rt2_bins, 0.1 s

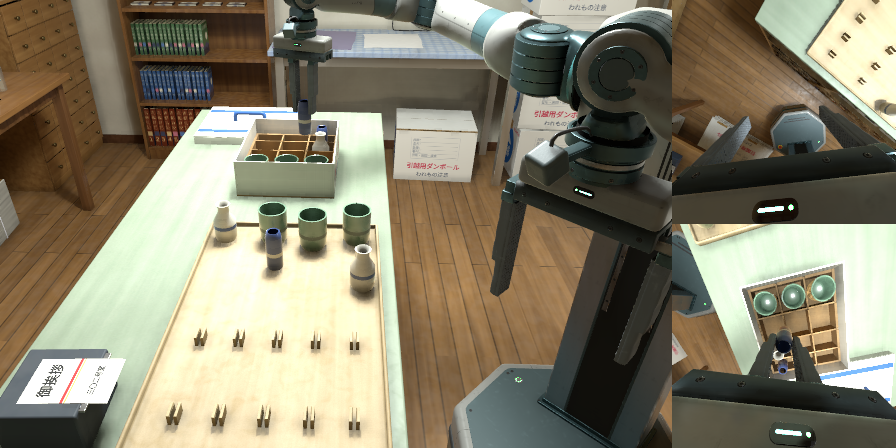R 217 -745 183, 0 1 -100, 40 -92 -1, 30. L 550 67 257, 0 0 -100, 0 -100 0, 128. Base. Camera 1013 223 632, -58 -62 -53, -73 68 0

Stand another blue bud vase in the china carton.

0 119 112 128 128 128 129 212 128 128 128 128 128 128 0 128 128 128
